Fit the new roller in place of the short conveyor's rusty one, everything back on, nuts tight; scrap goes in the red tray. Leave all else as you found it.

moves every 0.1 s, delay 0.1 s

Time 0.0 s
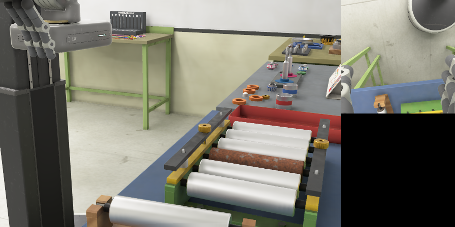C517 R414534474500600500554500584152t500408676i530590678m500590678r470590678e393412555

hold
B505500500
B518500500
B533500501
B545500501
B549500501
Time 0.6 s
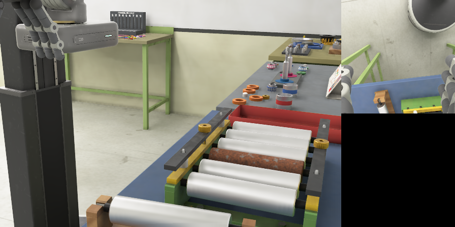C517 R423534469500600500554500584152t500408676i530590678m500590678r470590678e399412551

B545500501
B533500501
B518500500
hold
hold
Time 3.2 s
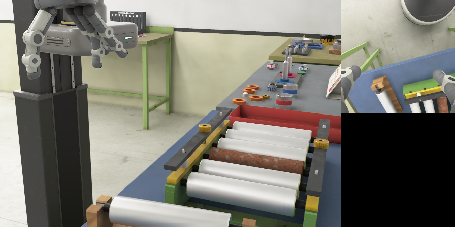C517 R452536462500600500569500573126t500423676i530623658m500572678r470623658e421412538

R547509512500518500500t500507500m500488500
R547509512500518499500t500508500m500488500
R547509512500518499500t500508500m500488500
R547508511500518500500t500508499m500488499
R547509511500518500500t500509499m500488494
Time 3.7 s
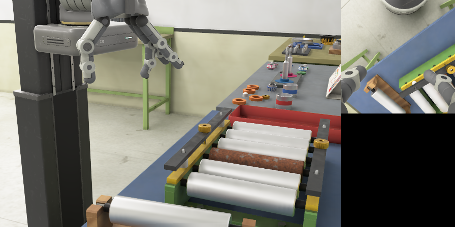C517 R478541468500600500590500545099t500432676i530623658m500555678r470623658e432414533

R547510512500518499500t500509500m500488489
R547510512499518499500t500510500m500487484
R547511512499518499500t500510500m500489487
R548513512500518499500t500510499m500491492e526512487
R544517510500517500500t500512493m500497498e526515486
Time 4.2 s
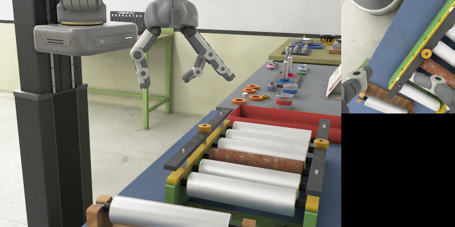C517 R504547474500600500599500511066t500445676i530623658m500534662r470623658e445418526

R537521509500515500500t500512488m500498500
R526521507500510499500t500513484m500499500
R513517504499505499500t500512487
R503511501t500507497i500501499m500495498r500501499
Rt500505503i500498502m500485494r500498502
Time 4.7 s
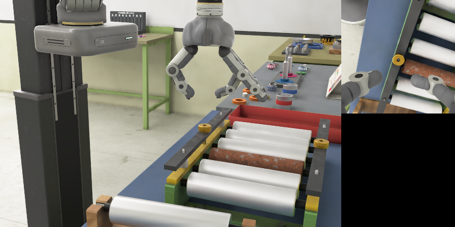C517 R522558478499600500599501487043t500464661i530623658m500530660r470623658e458426520

Rt500496502i500501498m500500501r500501498
Rt500499498m500504502
Rt500500496
R500500500500514500500
R500500500500536500500
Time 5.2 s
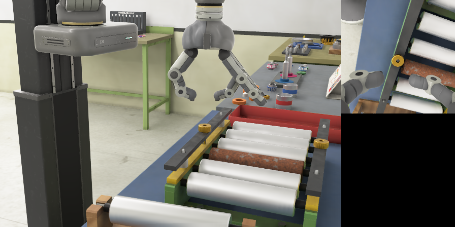C517 R522559478500600500599500487039t500466659i530620661m500528660r470620661e458426519

R500500500500548500500t500502500i500505496r500505496
R500500500500551500500
R500499500500552500500t500501500
R500499500500552500500i500504496r500504496
R500500500500552500500e508497508
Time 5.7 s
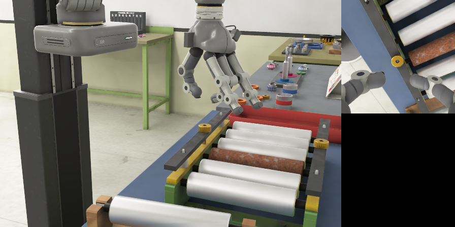C517 R522559478500600500554500416038t500468658i530622659m500529660r470622659e464424525

R499500500500552500500
R499500499500552500500i500504496r500504496
R500500500499551500500i500503497r500503497
R500500501499551500500
R500500501500552500500
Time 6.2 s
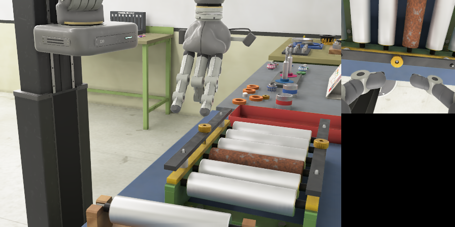C517 R522559478500600500458500409038t500468658i530621660m500529660r470621660e470423530

R500500500500552500500
R500500500500551500500i500503497r500503497
R500500500500551500500e510501509
R500500500500551500500
R499503500499541500500i500503497r500503497
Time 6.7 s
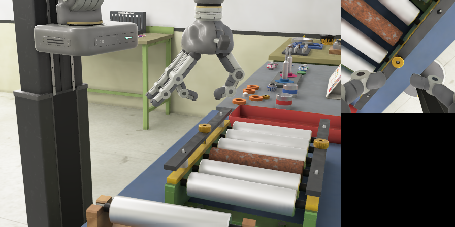C517 R522559478500600500401500487038t500468658i530620661m500529660r470620661e477423536

R500507501499523501500
R500514501500517500500i500503497r500503497
R500523500500522500500i500503497r500503497
R500528501500526500500i500506494r500503497
R501529502500526500500r500503497
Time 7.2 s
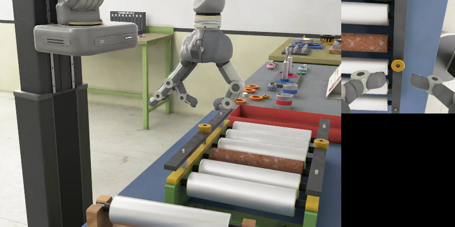C517 R522565478500600500410500543038t500468658i530618663m500529660r470618663e484427538

R500525501500519500500
R499518500500509500500r500505496e506509493
R499510500r500506495
R499504500
Rr500505496
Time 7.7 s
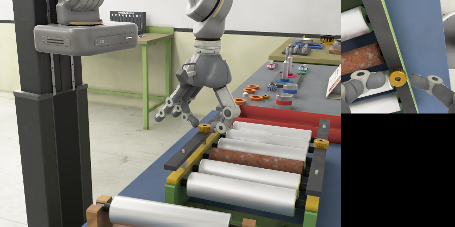C517 R522577479500600500426500567038t500468658i530619662m500529660r470618663e490433535

R500500500500500500500r500505496
R500500500t500501500m500499500r500506495
Rt500509500m500491500
Rt500502499m500497499r500502498
Rt500507497i500503497m500489495r500498502
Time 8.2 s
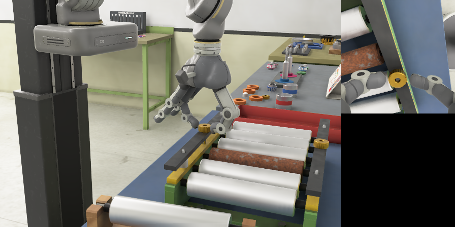C517 R522577479500600500426500567035t500470658i530619662m500527660r470624658e490433535

Rt500499500i500506495m500495500r500500499
Rt500498501m500500501
Rt500503499i500504496m500493498r500499501
Rt500510495i500498502m500484491r500497502
Rt500514493i500492506m500478487r500495504
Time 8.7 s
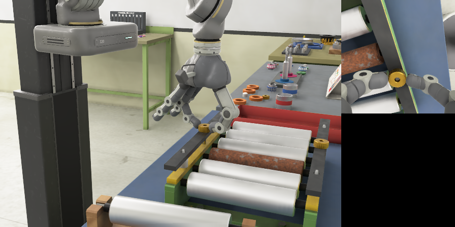C517 R522577479500600500426500567027t500472658i530623659m500522660r470620661e490433535

R501500500500486500500i500492506m500480489r500492506
R500499500500465500500t500514494i500492506m500477488r500492506
R500499499500453499500i500492505m500477489r500492506
R500499500500449499500i500492505r500492505
R501499500500449500500i500492505m500477488r500493505
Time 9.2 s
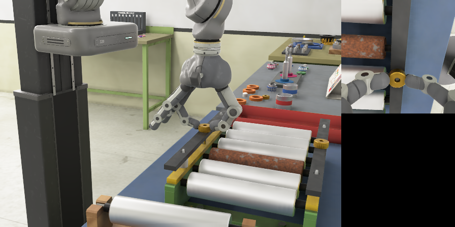C517 R522577479500600500404500528023t500475657i530612667m500521659r470612668e486432531

R501500500500450500500i500492505e484499485
R501500500500463500500i500492505r500496502
R501500500500484500500i500492504r500501499
hold
Ri500496502r500498501
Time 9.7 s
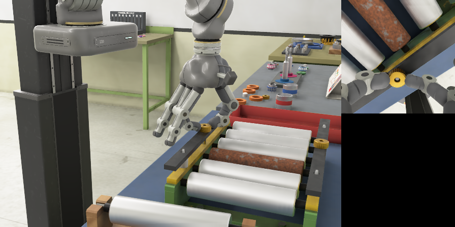C517 R522577479500600500410500456022t500475657i530600674m500521659r470603673e480432526

Rt500513494i500497501m500478488
Rt500506497i500499500m500489495r500498501
R500499501t500499500i500501499m500499500r500502499
R500498501t500498500m500501500
R500498500500500500500t500497500m500502500
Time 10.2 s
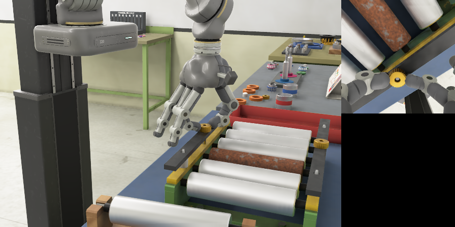C517 R522577479500600500410500456024t500474657i530596675m500521660r470603673e480432526

R500497500t500496500i500501500m500503500
R500497500t500492500i500509495m500509499r500506496
R500496500t500488506i500518490m500518509r500511492
R500495500t500484516i500520488m500517516r500515489
R500494500t500486517i500517488
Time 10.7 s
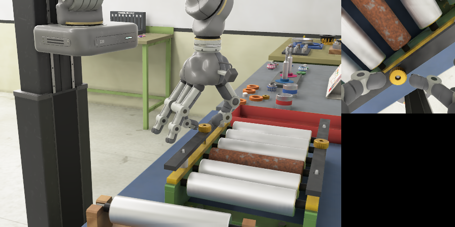C517 R522575479500600500410500456041t500467658i530605671m500531661r470610669e479431527

R499494500i500510492m500508510r500509493
R499495500i500505495
R500496500t500499502r500503497
R493497497500502500500i500505496r500503497
R481499491500504500500
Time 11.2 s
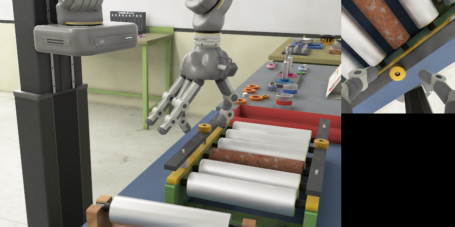C517 R522572479500600500410500456071t500452676i530619662m500547678r470622659e478429528

R476500495500506500500t500499500r500504496
R480500505500506500500i500505496
R481500509500506500500t500503500
R479501505500506500500t500506500i500502498r500505496
R474501497500506500500t500507500
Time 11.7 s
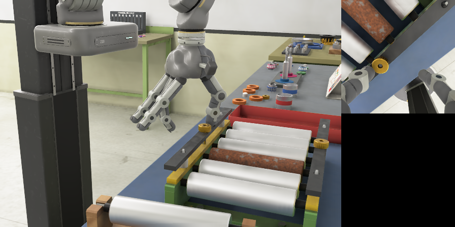C517 R512572479501600500406501465078t500446676i530624658m500547678r470621660e474426529

R469500490500507501500t500509500r500503497
R478501480500508501500t500510500
R496501474500507501500t500504500
R513500480500506501500t500499500
R526500495500506500500e512508497
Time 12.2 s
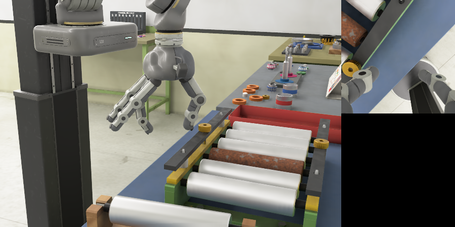C517 R501572473500600500403500477070t500454676i530625657m500547678r470625657e470426526

R528500507500506500500
R522499510500506500500
R517500517500505500500t500493500
R512500523500505500500t500491501
R503501529501505500500t500492500
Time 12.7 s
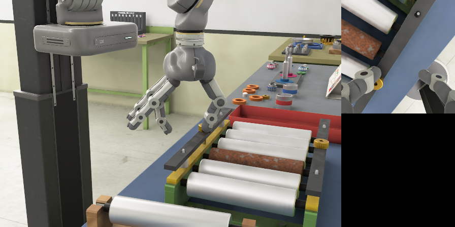C517 R513572472500600499401500489068t500455676i530625657m500547678r470625657e476428527

R493501526501504500500
R486501516500505500500t500501500
R482501510500505501500t500503500
R476500506500505501500t500505500
R468501502500506500500t500508500
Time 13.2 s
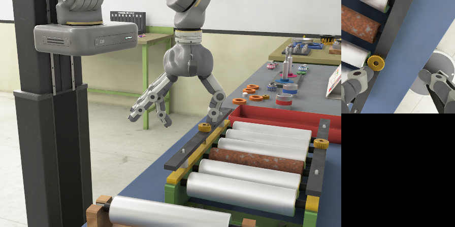C517 R511572484501600500400501499080t500444676i530625657m500547678r470625657e476424533

R470501488500507500500t500510500
R485501474501507501500
R506500476501507501500t500502500
R523500488500506501500e511509495
R527499498499506500500e513507501
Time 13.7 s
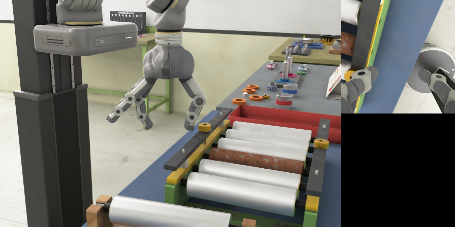C517 R502572477501600501401500512071t500452676i530625657m500547678r470625657e473425530

R524499503499506500500
R522500511500505500500t500494501
R519500518500505500500t500492501
R512501526501504500500t500494500
R501501527501504500500
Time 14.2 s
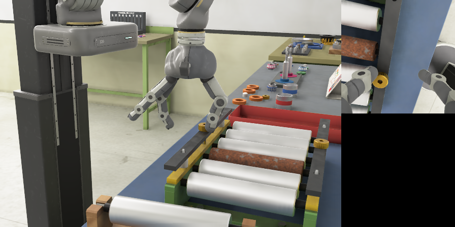C517 R514572477500600500403500525074t500450676i530625657m500547678r470625657e480427533

R492501520500505500500
R486500515500505500500t500503500
R478500513500506500500t500506500
R469500512501506500500t500509500
R469500498500507500500t500511500
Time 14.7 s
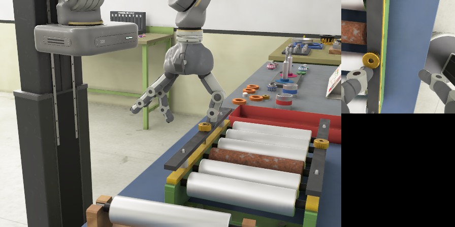C517 R511572489501600500406501533080t500443676i530625657m500547678r470625657e479423538

R478500480500507501500t500506500
R498500476501507501500t500502500
R518500482501506500500t500499500e509510491
R525500489500506500500e512510496
R524500495499506500500e513508500
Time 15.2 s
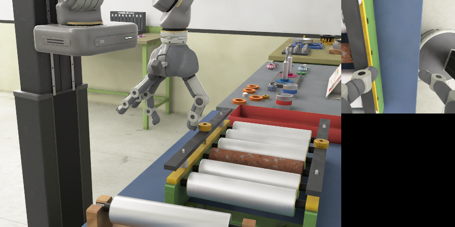C517 R505572482500600501411500545070t500454676i530625657m500547678r470625657e477424535

R524500503499505500500t500494501
R522500512500504500500t500493501
R516501521501504500500t500496500
R508501524500505500500
R499501522500505500500t500502500
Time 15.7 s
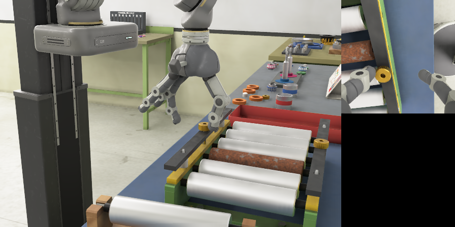C517 R516572483500600500417500556077t500447676i530625657m500547678r470625657e483427537

R492500519500505500500t500505500
R483500519500506500500t500507500
R474500521501507501500t500509500
R470500508501507501500t500510499
R473500489500507500500
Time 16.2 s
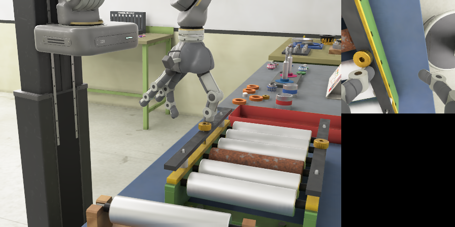C517 R512572494500600500423500564076t500448676i530625657m500547678r470625657e481422544

R490501478500506500500t500501500
R510500477501506500500
R520500481500506500500
R521500488500506500500t500498500e511509496
R523500496500505500500t500494501e510507499
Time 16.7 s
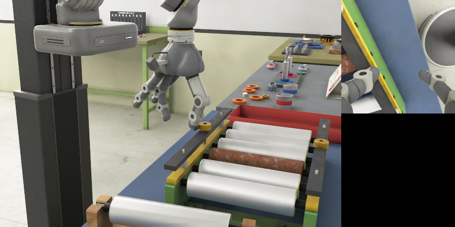C517 R508572485500600500432500573067t500457675i530625657m500547678r470625657e482425540

R526500504500505500500t500491501
R526501503t500494500
R522501492
R513500485t500501500
R505500490500500500500t500502500
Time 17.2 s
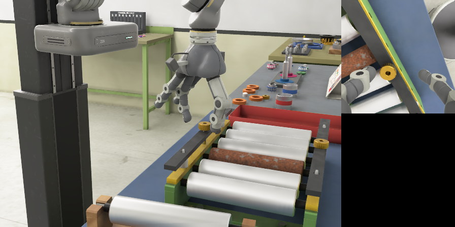C517 R520572482500600500438500579075t500448676i530625657m500547678r470625657e488429539

Rt500503500
hold
Rt500501500m500499499
R500503500t500507491m500491486
R500506500t500511486m500488482
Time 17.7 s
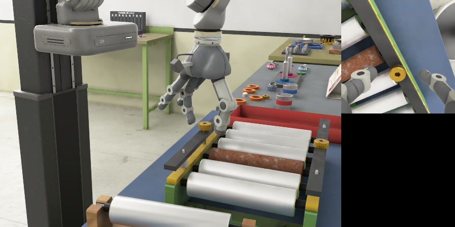C517 R522572479500600500438500579073t500450676i530625657m500547678r470625657e489431538

R500508500t500512483m500489485
R500509500t500511488m500490493
R500507500m500497498
Rm500496499
Rt500502500m500496500
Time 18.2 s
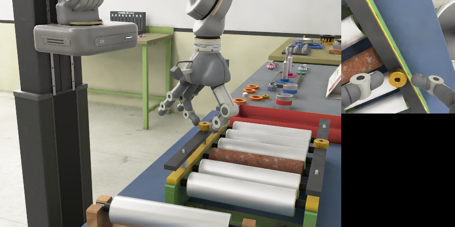C517 R522576479500600500438500579040t500467658i530625657m500530661r470625657e491433537

Rt500499504m500498500
Rt500496504i500498502m500494498r500497502
Rt500503500i500499500m500499499r500500501
Rt500506497i500497502m500495498r500498502
Rt500508498i500501499m500496501r500502499
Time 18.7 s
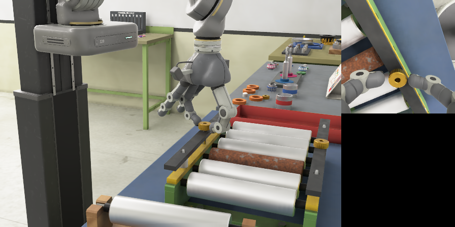C517 R522576479500600500438500579036t500466660i530624658m500526659r470623658e491433537

Rt500511499
Rm500496501
Rt500499499i500499501m500497499r500499501
Rt500500497i500494505m500491495r500496504
Rt500503496i500493506m500486493r500492507
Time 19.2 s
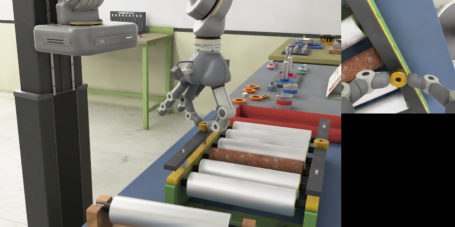C517 R522576479500600500438500579025t500475659i530625657m500524661r470625657e491433537

R500500500500499499500t500506497i500492506r500491507
R500500500499482499500t500509497i500492506m500488495r500492507
R500499499499460500500i500492506r500492506
R500499499500450500500i500492505r500492505e483497484
R500499499500448500500i500492505m500487495r500492505
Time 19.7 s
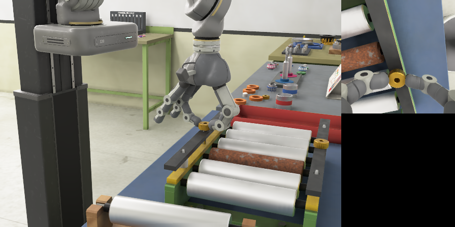C517 R522576479500600500417501556024t500474657i530614666m500521659r470614666e488432535

R500499500500447500500i500492505r500493504
R500499501500449500500i500492505r500492505
R500494500500467500500i500492505r500492504
R500488501500488500500i500492504
R495487508500502500500
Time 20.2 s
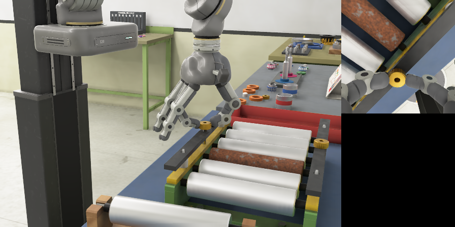C517 R521575479500600500404500471023t500474657i530602673m500521659r470602673e480430528

R489488515500510500500r500496502
R484493521501515500500i500497501r500496502e490486513
R481497524500518500500
R479500526500519500500
R480500527501518500500
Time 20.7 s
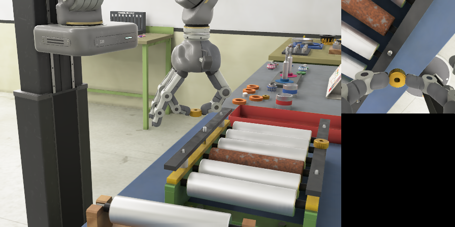C517 R515570488501600500401501489023t500474657i530595676m500521659r470596676e476423535

R479504527501517501500
R480509526500517501500
R485521520500514500500
R490534514500509500500
R495545506
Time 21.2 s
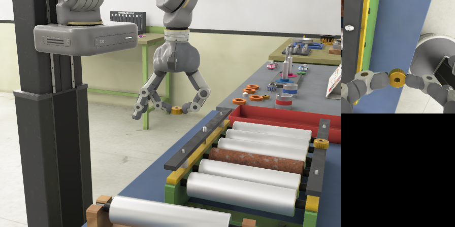C517 R505575502501600500402501521023t500474657i530594676m500521659r470595676e475420541

R499549502501501501500
R500546500
R500541500
R500530500499500499500
R500519500
